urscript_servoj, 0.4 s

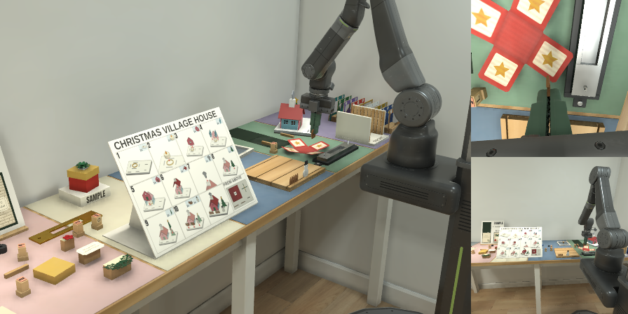R joints -5 33 113 1 31 84, 429 -31 954, 5 2 -100, -98 -17 -5, 2. Torso joints 537. Base. Camera -585 1718 1580, 58 -74 -34, -78 -62 2
servoj([-0.0846, 0.5793, 1.9685, 0.0249, 0.5418, 1.4620])
rq_move(251)
set_torso([0.537])
set_base([0.000, 0.000, 0.0000])

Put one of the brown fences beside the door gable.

servoj([0.1258, 0.6735, 1.7632, 0.0355, 0.6360, 1.1844])
rq_move(255)
set_base([0.000, 0.000, -0.0001])
